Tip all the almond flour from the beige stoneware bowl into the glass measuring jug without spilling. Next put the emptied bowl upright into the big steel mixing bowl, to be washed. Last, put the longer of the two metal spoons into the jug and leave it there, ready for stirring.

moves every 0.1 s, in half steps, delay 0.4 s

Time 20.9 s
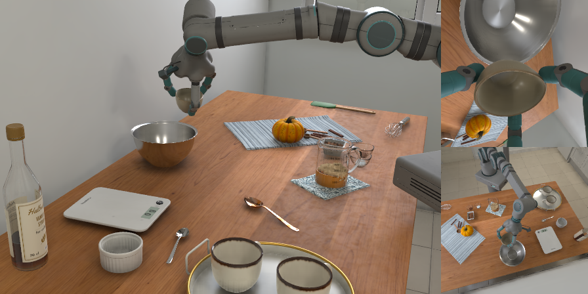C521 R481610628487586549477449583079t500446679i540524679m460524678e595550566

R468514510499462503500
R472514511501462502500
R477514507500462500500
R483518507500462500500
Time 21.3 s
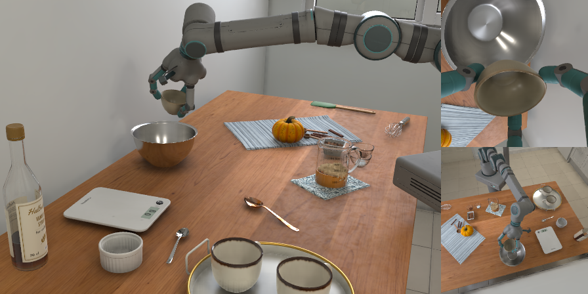C521 R471612630473585545455447572079t500446679i540524679m460524678e594552568

R488512507499466503500
R493510505499472503500
R496508501500478500500
R501506502500484500500
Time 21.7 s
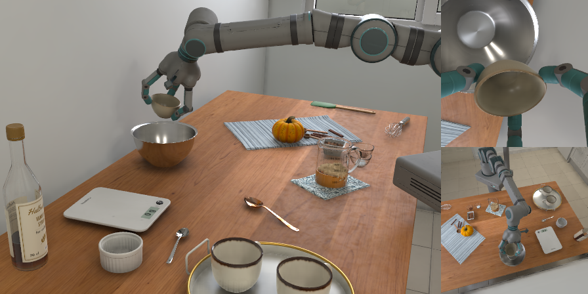C521 R464616632461585535436447556079t500446679i540524679m460524678e594554572

hold
R502500499
hold
hold
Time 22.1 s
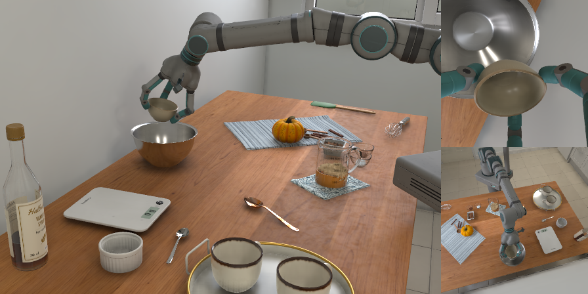C521 R462619632454585526426447541079t500446679i540524679m460524678e595553575

R494514502
R491534504
R489556504
R485562506
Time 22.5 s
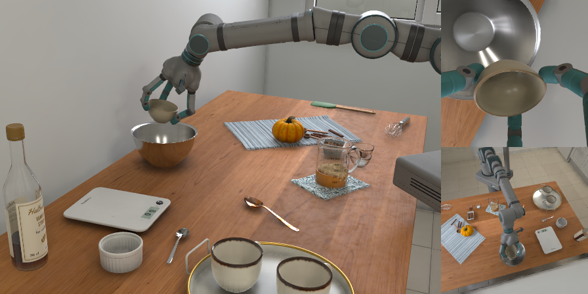C521 R462619632452585524425447539079t500446679i540524679m460524678e595552576

R488568507
R490564506
R491548504
R496540501
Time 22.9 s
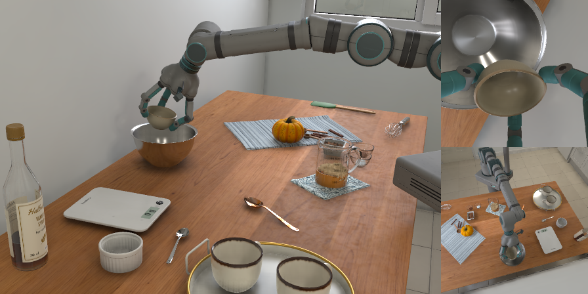C521 R460626633453585524425447539079t500446679i540524679m460524678e593558576

R498526501
R498520501
R498516501
R500516500
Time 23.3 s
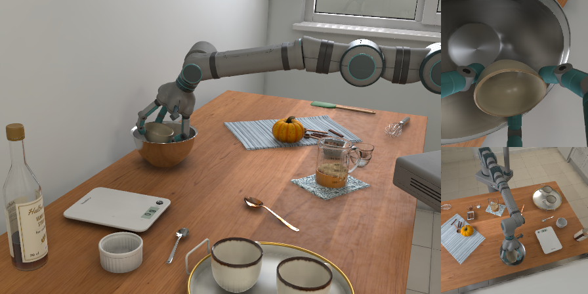C521 R458640634453585524425447539079t500446679i540524679m460524678e591571577

hold
hold
R500498500
hold
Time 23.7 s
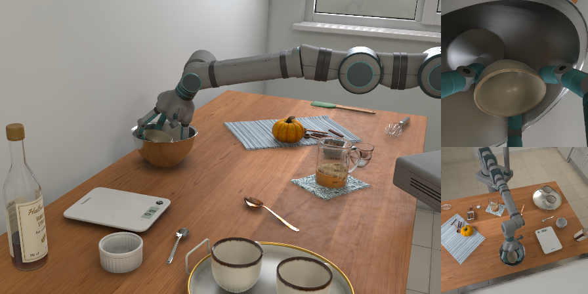C521 R458645634453585524425447539079t500446679i540524679m460524678e590575577

hold
hold
hold
R500500500
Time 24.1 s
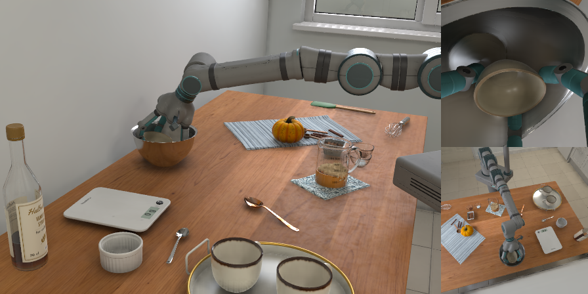C521 R458646634452585524425447539078t500446679i540524679m460524678e590575577

hold
hold
hold
Rt500486500i500499500m502499500
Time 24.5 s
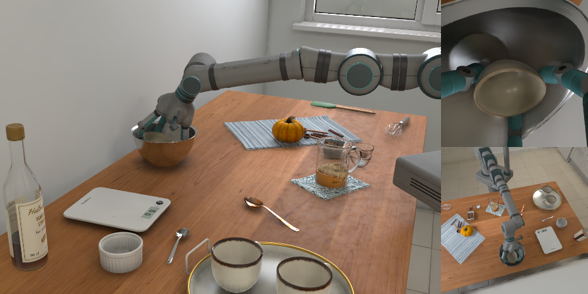C521 R458646634452585524425447539079t500446679i540524679m460524678e590575577

hold
Rt500486500i499500500
Rt500486499i498502500
Rt500486499i499500500
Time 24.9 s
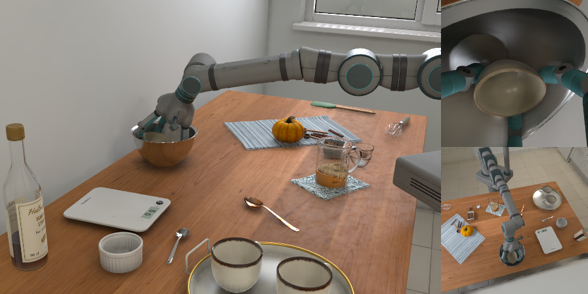C521 R458647634452585524425447539079t500446679i540524679m460523678e590576577

Rt500486498
Rt500487498
Rt500490499
R502502499499500498500t500496500m500501500
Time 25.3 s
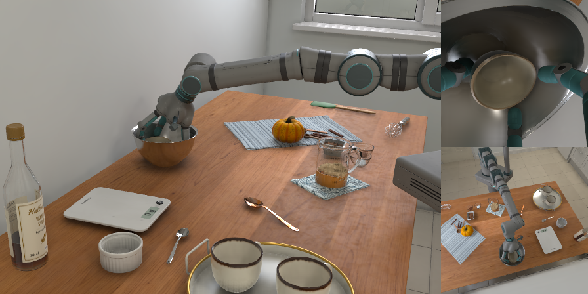C521 R457646634452585524425447539088t500429679i540523679m461523678e590576577

Rt500501502
Rt500506503m500500501
Rt500507503m500499500
Rt500508503
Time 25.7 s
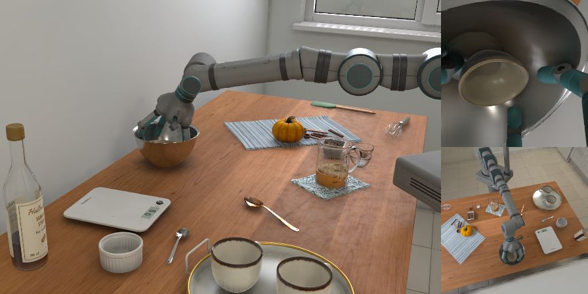C521 R457646634452584524425446538094t500417677i539523679m464520678e590575577

R498494501t500505501
R500484500t500501499
R502470499t500496497
R507462497t500498496
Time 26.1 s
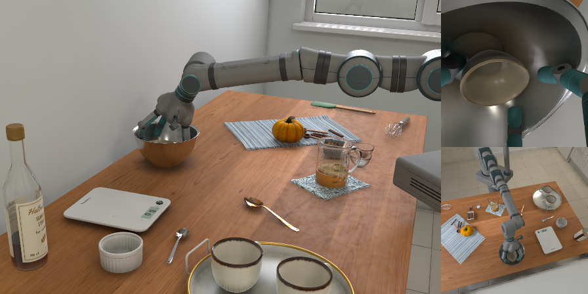C521 R458646634453585524424447539091t500421680i539523679m463521678e590576577

R511452496t500496496
R510442494t500495497
R517438489t500493500
R528438485t500500502
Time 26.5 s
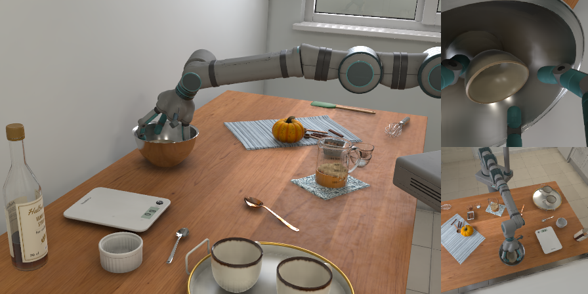C521 R458643634453585524424447539089t500423680i539523679m464520678e590573577

R525438488t500503502
R513446495
R504468499t500503501
R500486500
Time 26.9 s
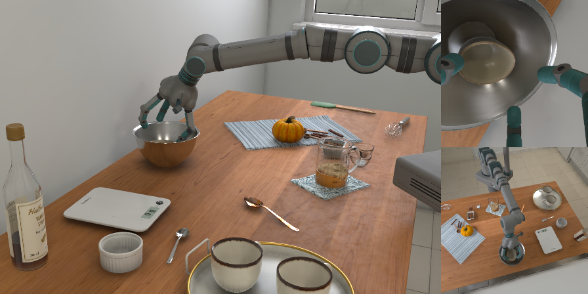C521 R461632633453585524425447538094t500417676i539523679m464520678e593559576

hold
hold
R500496500499494498500t500507500i498499496m499501497
R503496497498488494500t500516500i490494482m507497483
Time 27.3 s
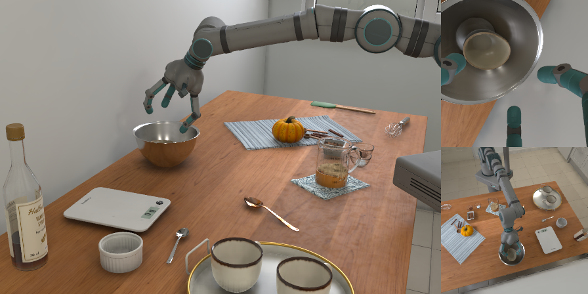C521 R464621631453585524425447538092t500420678i539523679m464520678e597549575

R513496489496482491500t500515500i490494483
R523500476496476489500t500512500i491495488m508496488
R537496458495470487500t500512500i497498496m502499496
R553502438495468483500t500512500i497498499m503498499
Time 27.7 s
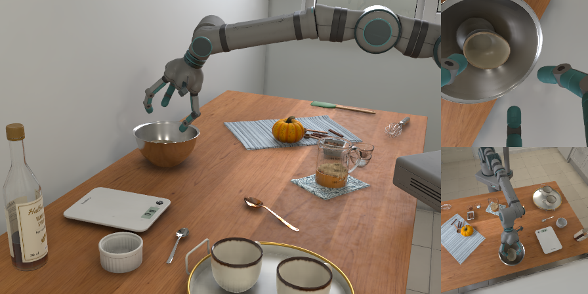C521 R464620631453585523423448537090t500422679i539522678m464520677e596549575

R563504426495468483500t500512500
R569508419495470483500t500512496
R572508416498472484500t500512490
R572510416498474484500t500511488
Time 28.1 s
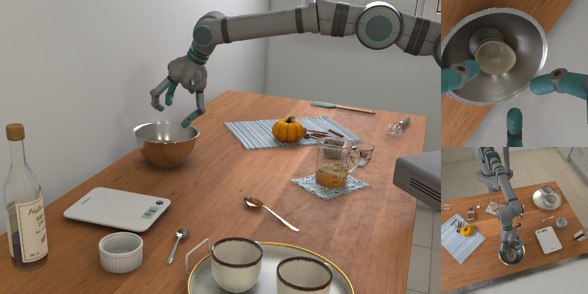C521 R469620625457589513414455524063t500440679i527516661m472516661e598545575

R572512416499476486500t500508489
R572514416501476485500t500507491
R570516415501478487500t500505494
R571516417501478487500t500505497
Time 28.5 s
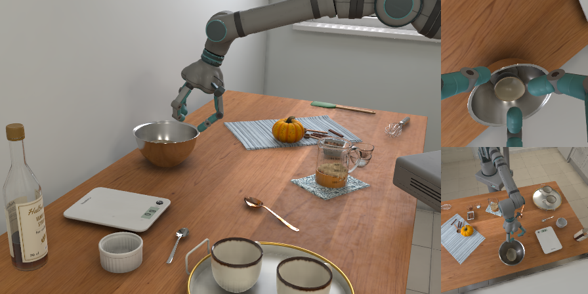C521 R484622608466594502406466504049t500456675i526515661m474515661e606531570

R571518417501478487500
R571518417501478487500t500499500i498499499m502499499
R571522417501478487500t500501499i494497497m506497497
R569522417501478487500t500501500i500501500m499500500
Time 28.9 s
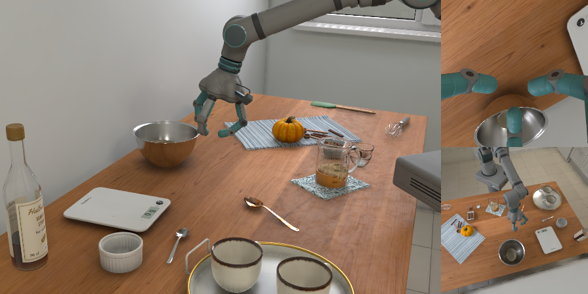C521 R500625590475597497404475487042t500466662i526515661m474515661e615521563

R569526417503476486500t500502500i502501501m498501501
R569528417504476488500e520480469
R567532418506476487500
R566536421506474487500
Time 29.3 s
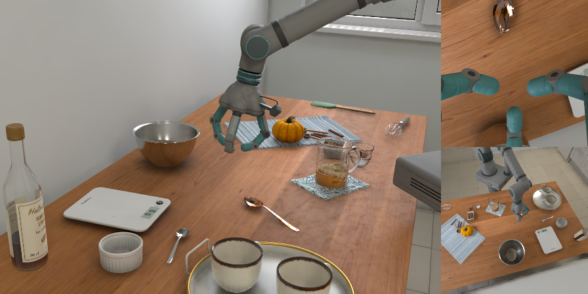C521 R515629571484599496406483471039t500468661i524514660m476514660e623514557

R565544423505474490500
R562550427503476492500
R551556439500484496500
R536554456499490498500
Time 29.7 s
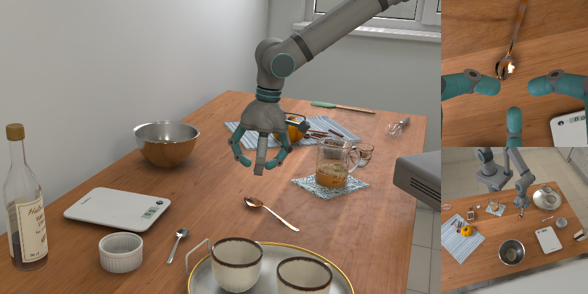C521 R531635554494600497411493454040t500470661i525514661m474515661e628510550

R522548474
R510536487
R503520497
hold
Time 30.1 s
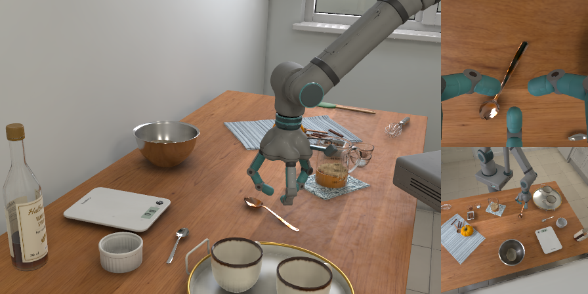C521 R544646538499600500420500439040t500470661i526515661m474515661e630510543

R500500500
hold
hold
R500512500
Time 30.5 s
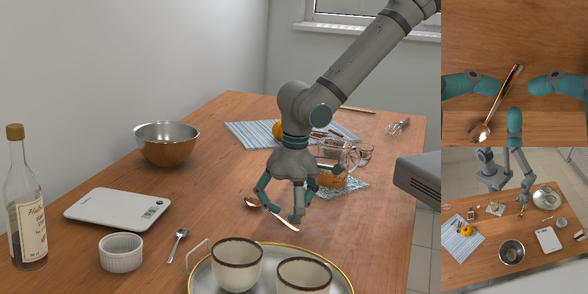C521 R547654534500600500422500438040t500470661i526515661m474515661e628513541

R498524501
R498528501
R498524501
R501524502
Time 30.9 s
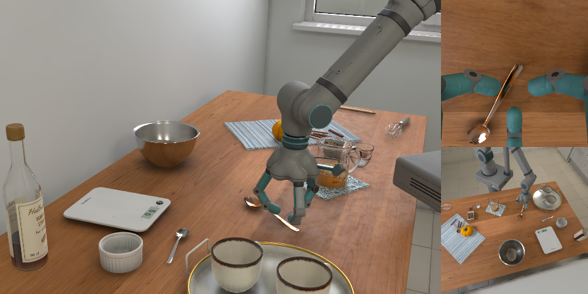C521 R547654534500600500422500438040t500470661i526515661m474515661e628513541

R500520500
R500510500
hold
hold
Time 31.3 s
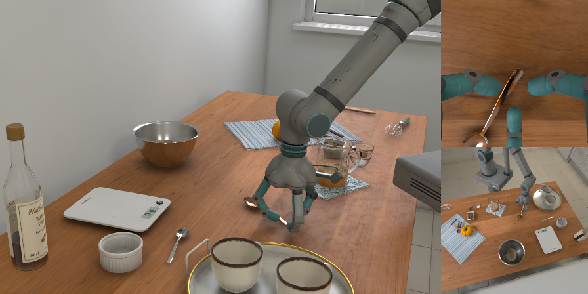C521 R547660535500600500422500438040t500470661i526515661m474515661e625516540

Rt500505500i496498500m504498500
hold
Rt500505500i496498500m504498500
Rt500504500i496498500m504497500
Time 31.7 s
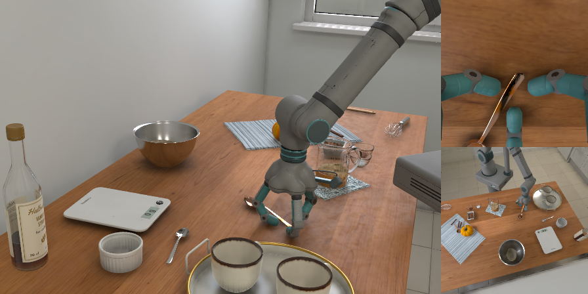C521 R547662535500600500422500438040t500470661i526515661m474515661e624517540

Rt500504500i496498500m504497500
Rt500504500i496498500m504498500
Rt500504500i496497500m504498500
Rt500504500i496497500m504498500
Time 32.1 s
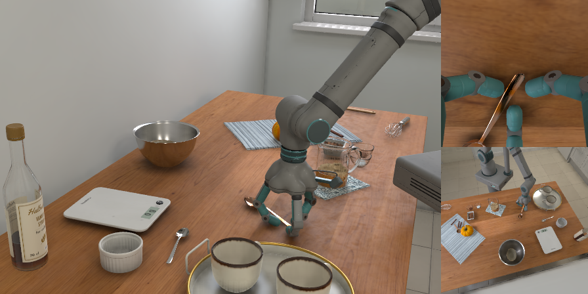C521 R547662535500600500422500438031t500475661i522513661m478513661e624517540

Rt500504500i496498500m504498500
Rt500504500i496498500m504498500
Rt500499500i496497500m504498500
Ri496497500m504497500
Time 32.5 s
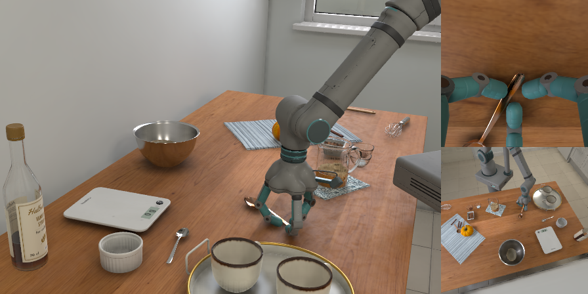C521 R547662535500600500422500438021t500480660i518510661m482510661e624517540

Ri495496499m504497500
Ri495497500m504497500
Ri495497500m504497500
Ri495497500m505497500
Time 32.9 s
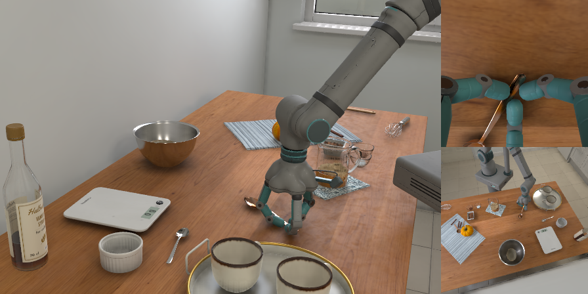C521 R547662535500600500422500438014t500482661i514509662m486508661e624517540

Ri499499499m501499499
Rt500503498i497498496m503498496
Rt500504497i496498495m504498495
Rt500505498m504497496
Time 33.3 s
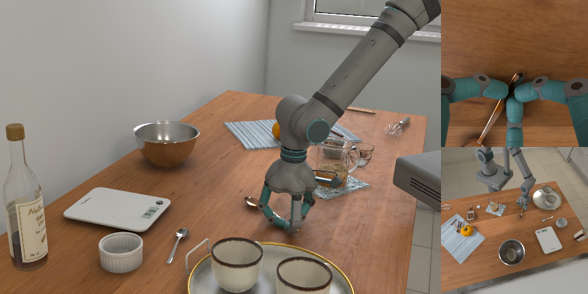C521 R547662535500600500422500438008t500480661i509505661m490506661e624517540

hold
Rt500504498
hold
R500500500
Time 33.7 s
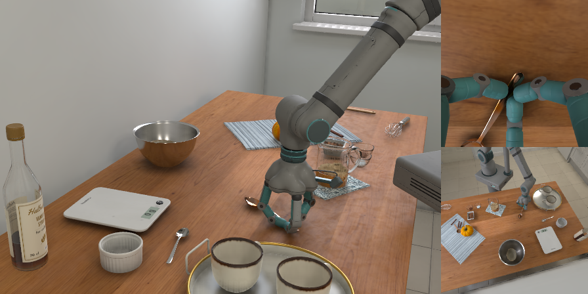C521 R547662535500600500422500438007t500480661i508505661m491506661e624517540

R500492500
R500482500
R502470499
R504460500
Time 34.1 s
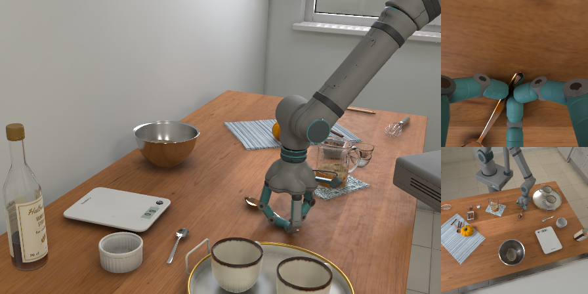C521 R547662535500600500422500438007t500481661i508505661m491506661e624517540

R508446505
R517432511
R527416515497502499500
R538406520492504497500
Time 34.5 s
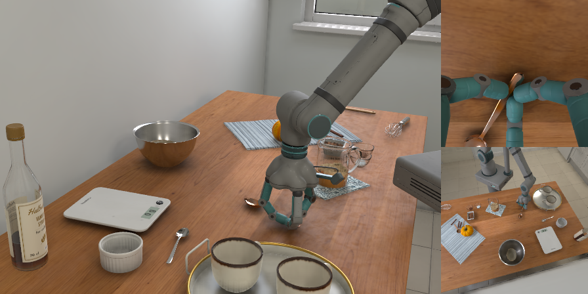C521 R548659535500600500421500438007t500481661i508505661m491505661e626515541

R542402525486508492500
R543400528479510489500
R545402534474512489500
R549406537472514489500
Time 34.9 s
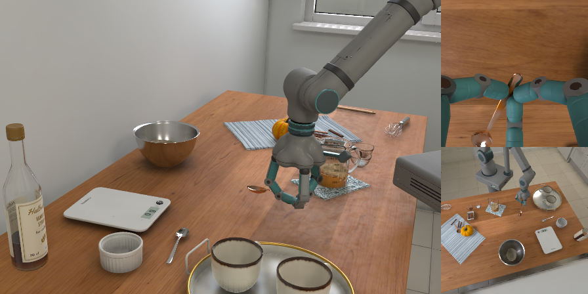C521 R551645537500600499421499439006t500481661i508505661m491505661e635507544

R553412544470514488500
R556416549470514488500
R560422554468514489500
R562428560466516490500
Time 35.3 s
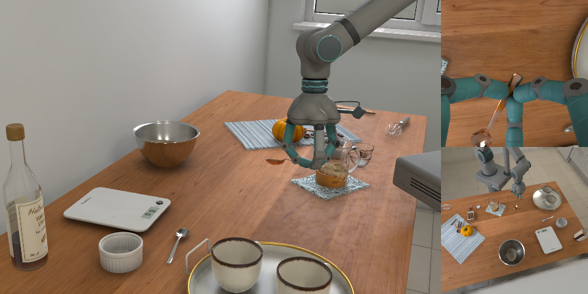C521 R561623542504599484417494445006t500481661i508505661m491505661e650499552

R563438563465516492500
R560448565465516492500
R555458564466516494500
R551468564464514495500
